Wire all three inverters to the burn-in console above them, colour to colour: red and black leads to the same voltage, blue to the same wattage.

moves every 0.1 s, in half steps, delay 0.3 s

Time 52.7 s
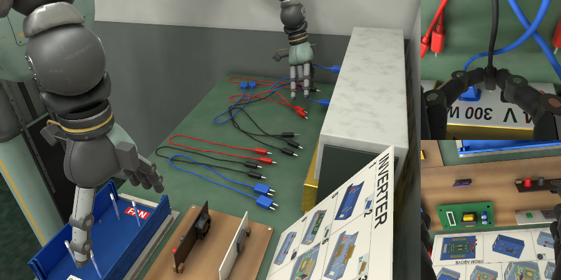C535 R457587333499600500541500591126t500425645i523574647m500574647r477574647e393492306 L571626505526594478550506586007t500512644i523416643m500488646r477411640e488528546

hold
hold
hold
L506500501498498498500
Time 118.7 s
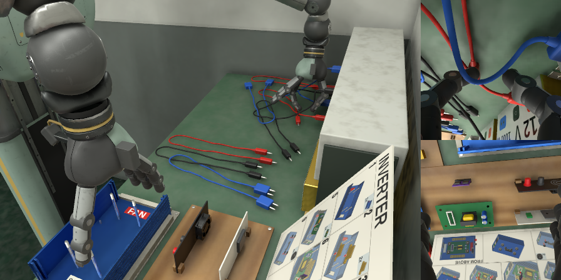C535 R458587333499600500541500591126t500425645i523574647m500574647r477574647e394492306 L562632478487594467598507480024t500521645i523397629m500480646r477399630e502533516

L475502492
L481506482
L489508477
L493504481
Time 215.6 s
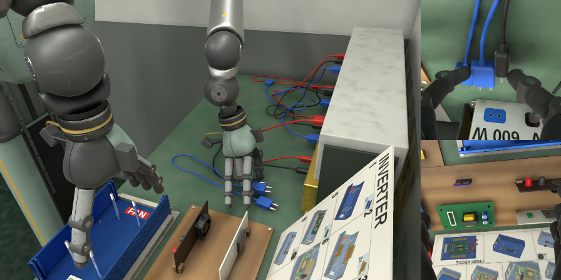C535 R457587332499600500541500591126t500425645i523574647m500574647r477574647e393492306 L513631397529594480541506591038t500527645i523398630m500471647r477397629e505528475

L492510501
L503514510m500506499
L515512518
L521506519m500506499
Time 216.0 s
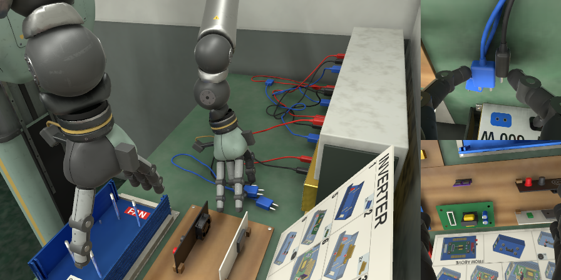C535 R457587332499600500541500591126t500425645i523574647m500574647r477574647e393491306 L509632395529594481540506591038t500527645i523399630m500472647r477397629e504528472

L523504517
L524504511m500506499
L518504499
L509502491
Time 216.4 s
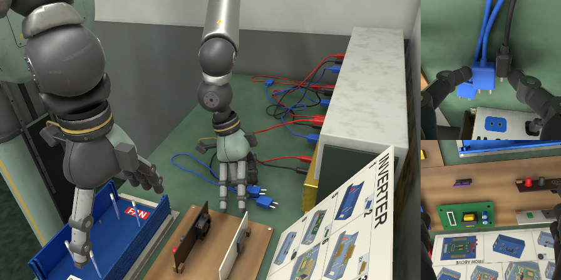C535 R457587333499600500541500591126t500425645i523574647m500574647r477574647e393492306 L512634398529594481540506591037t500527645i523399630m500473647r477397629e505529476

Lt500498499m500506498
L500502498m500506498
Lt500497499
Lm500506499
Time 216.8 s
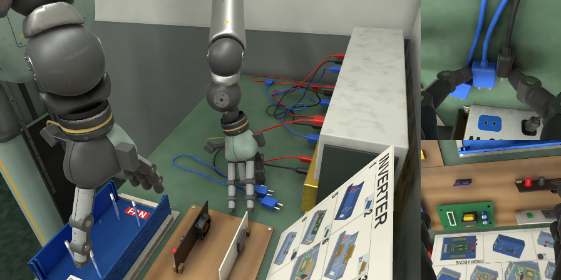C535 R457587333499600500541500591126t500425645i523574647m500574647r477574647e393492306 L516635397529594481540506591037t500528645i523399630m500474647r477397629e505530475

hold
Lt500496499
hold
hold
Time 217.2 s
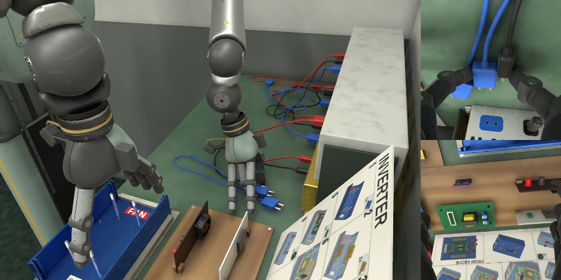C535 R457587333499600500541500591126t500425645i523574647m500574647r477574647e393492306 L516635397529594481540506591037t500528645i523399630m500474646r477397629e505530475

Lt500491498i500501500m500514496r500503502
Lt500483495i500503503m500526490r500506505
Lt500475491i500506505m500537483r500506505
Li500506505m500535484r500506505
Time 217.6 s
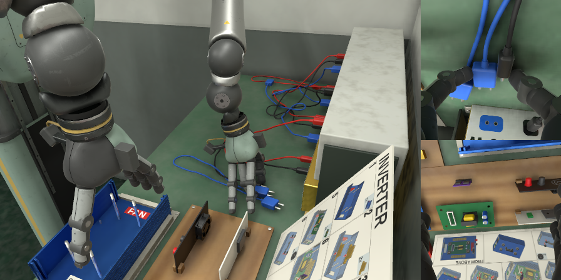C535 R457587333499600500541500591126t500425645i523574647m500574647r477574647e393492306 L516635397529594481540506591036t500528645i523399630m500474647r477398629e505530475

Lt500477492i500507505m500534485r500506505
Lt500478492m500532486r500507505
L489500506t500479493i500504503m500531487r500507504
L478500513t500480493m500530488r500506504
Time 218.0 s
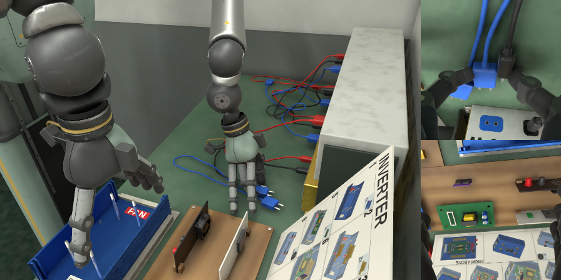C535 R457587333499600500541500591126t500425645i523574647m500574647r477574647e393492306 L516635397529594481540506591034t500527644i523405636m500476646r477405635e505530475

L470500516i500499499m500529488r500507504
L468498519r500507504
L477496520r500505503e503494510
L485494522t500480494i500503501r500504502
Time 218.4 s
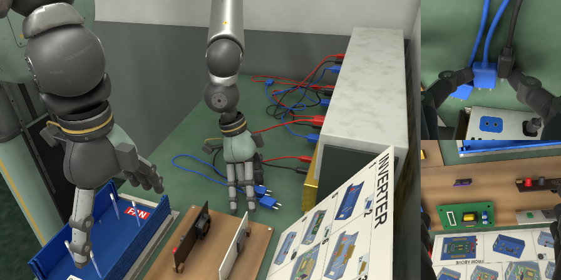C535 R457587332499600500541500591126t500425645i523574647m500574647r477574647e393492306 L513635399529594481540506591034t500527644i523411640m500476646r477412640e505530477

L496494527i500504502
L506496529i500505503
L510498529t500481494i500506503m500529489r500502500
L510498527m500528489
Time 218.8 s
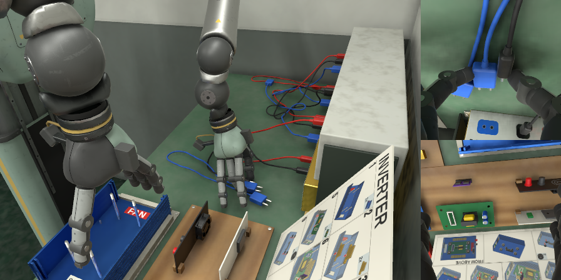C535 R457587333499600500541500591126t500425645i523574647m500574647r477574647e393492306 L509634403529594481540506591034t500527644i523413641m500476646r477419644e505529480

L507498517i500503501r500502501
Lt500482494i500503501m500527489
Lm500527490
Li500502501
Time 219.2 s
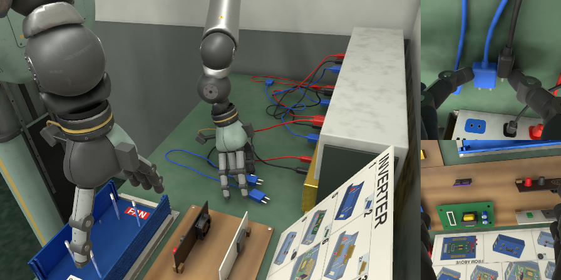C535 R457587333499600500541500591126t500425645i523574647m500574647r477574647e393492306 L511634408529594481540506591034t500527645i523420644m500476646r477421644e506528485

hold
Lt500487497m500519494
L498500502t500496499i500499500m500506499
Lt500501500m500499500
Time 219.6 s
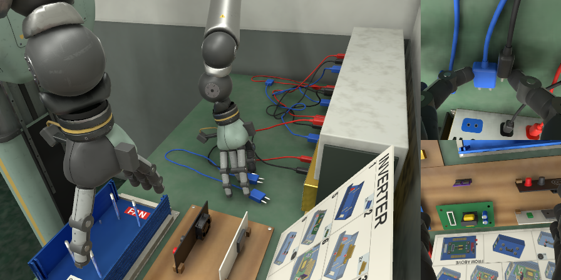C535 R457587333499600500541500591126t500425645i523574647m500574647r477574647e393492306 L511634408529594481540506591034t500527645i523422645m500475646r477422645e506528485

L498500502
L498496502t500501500
L498480502t500501500m500500499
L497466507t500501500
L491468520t500501500
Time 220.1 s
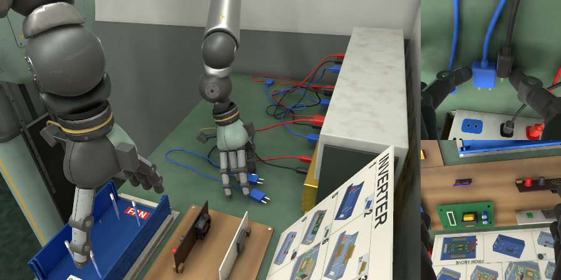C535 R457587333499600500541500591126t500425645i523574647m500574647r477574647e393492306 L511635408529594481540506591039t500529645i523421645m500473647r477422645e506529485

L484476531i500490494m500499500r500489494e503480522
L483482533i500483490r500483490
L484488531i500483489m500499501r500483489
L490494518i500488491r500487491
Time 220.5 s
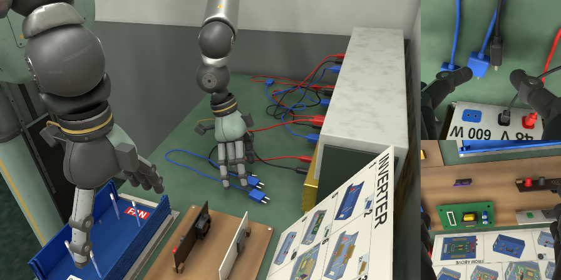C535 R457587333499600500541500591126t500425645i523574647m500574647r477574647e393492306 L509628412529594480541507591039t500530645i523419644m500473646r477420645e507524489

Lr500490493
Li500493494r500493495
hold
hold
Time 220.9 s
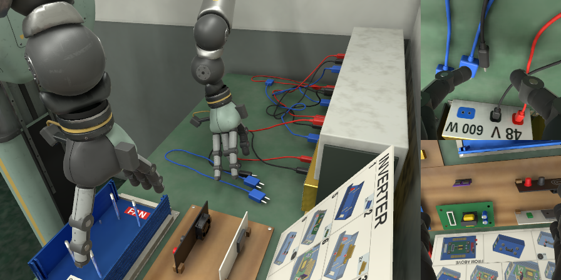C535 R457587333499600500541500591126t500425645i523574647m500574647r477574647e393492306 L507627416529594481540506591041t500530645i523405636m500472647r477402633e507523492

L498500500m500501500r500499499
L499508492t500496500m500504500r500499499
L500516486t500495500i500497497m500506500
L503524490i500497497
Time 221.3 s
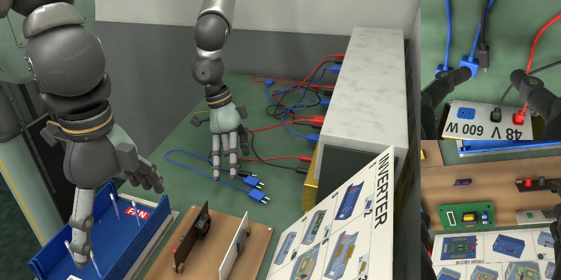C535 R457587333499600500541500591126t500425645i523574647m500574647r477574647e393492306 L507627415529594481540506591040t500530645i523401632m500472647r477399630e507523491

L502528498t500495500m500506500
L502520512t500495500m500504500
L503510524t500492498i500498498m500513496r500500499
L499510524t500499500i500496497m500501500r500498498
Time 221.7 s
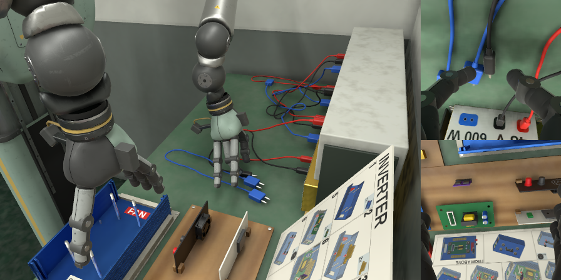C535 R457587332499600500541500591126t500425645i523574647m500574647r477574647e393492306 L508632413529594481540506591030t500525645i523401632m500478647r477399631e506527489

L495512519t500499500i500497498r500497497
Lt500501501i500496496m500495502r500497498
Li500498498m500497501r500496496
Lm500499500r500498498
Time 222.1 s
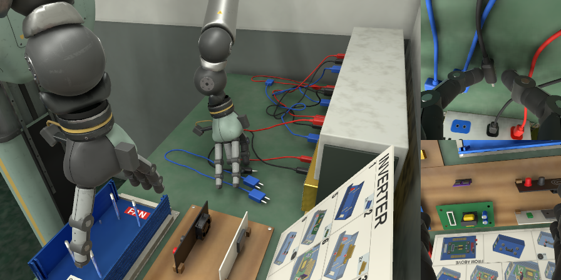C535 R457587333499600500541500591126t500425645i523574647m500574647r477574647e393492306 L508635417529594480540507591021t500521644i523399631m500482646r477400632e506528493

Li500496497
hold
L500500502498496500500t500499501i500498498m500503500
L498498500498486500500t500496500m500505500
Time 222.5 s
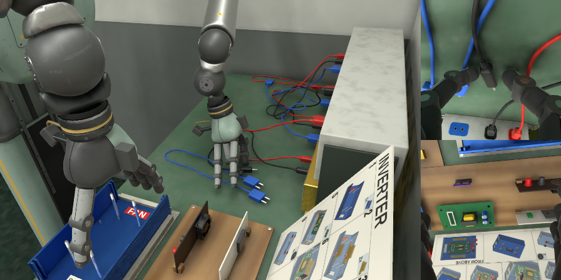C535 R457587333499600500541500591126t500425645i523574647m500574647r477574647e393492306 L508635417529594481540506591024t500521645i523399631m500480647r477398629e506529493

L496498499500478500500t500495500m500505500e500500474
L495500497500474500500t500495500m500506500
L496498499500474500500t500495500m500506500
L496498501500484500500t500495500m500506500
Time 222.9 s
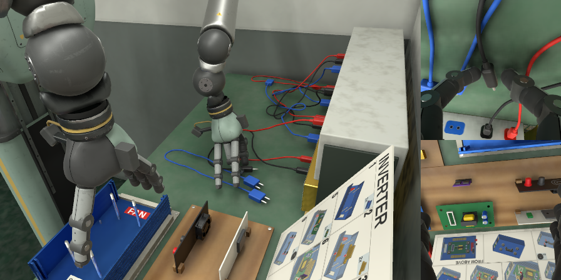C535 R457587333499600500541500591126t500425645i523574647m500574647r477574647e393492306 L508635417530594483532507595017t500518645i523397629m500484647r477398629e506529490

Lt500499500m500503499
Lt500486493i500504503m500523488r500503503
Lt500474485i500506505m500540473r500506505
Lt500467479i500506505m500546463r500506505
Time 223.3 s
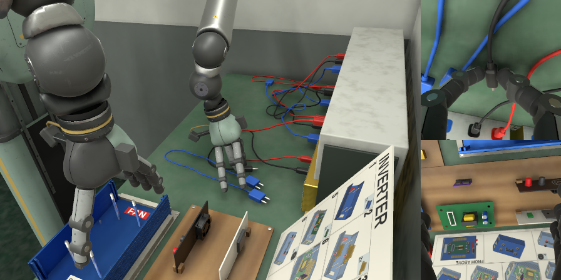C535 R457587333499600500541500591126t500425645i523574647m500574647r477574647e393492306 L507635417532594487520507598012t500515645i523397629m500486648r477398629e506530487

L498496502i500506505r500506505
L496480503i500506505m500546463r500506505
L494462503i500507505r500507505
L493444505i500507504r500506504
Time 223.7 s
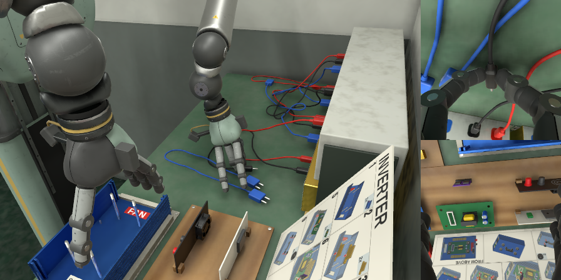C535 R457587333499600500541500591126t500425645i523574647m500574647r477574647e393492306 L507635417532594487520507598007t500513644i523404634m500488646r477403634e506529487

L497430505i500507504
L510420501500506500500i500507504r500505503e502450514
L530420496500512500500i500507504r500505503e499446522
L553430490500520500500i500507504r500505503e498456529
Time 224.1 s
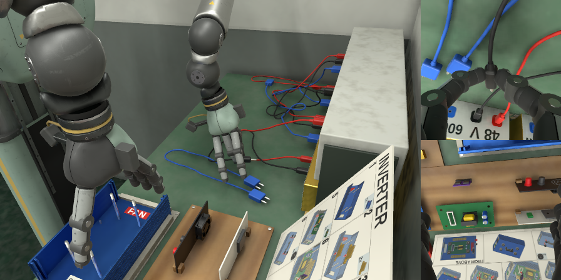C535 R457587333499600500541500591126t500425645i523574647m500574647r477574647e393492306 L507624417532594487520507598007t500513644i523412640m500488646r477411639e507523489

L573438485500526500500e497464533
L578444483500528500500i500503501r500503501
L576452483500526500500
L570462482500520500500i500502500r500502501
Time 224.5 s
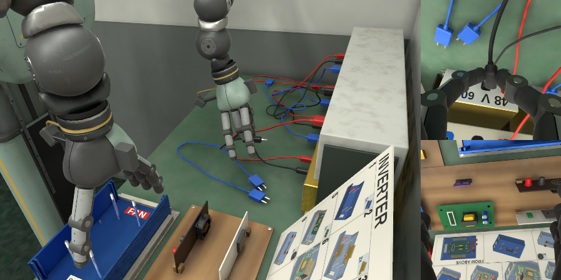C535 R457587333499600500541500591126t500425645i523574647m500574647r477574647e393492306 L517608415530594482534507594007t500513644i523420644m500488646r477415642e506513495

L562474481500512498500r500504502
L548490483500506498500
L534500487
L517502493
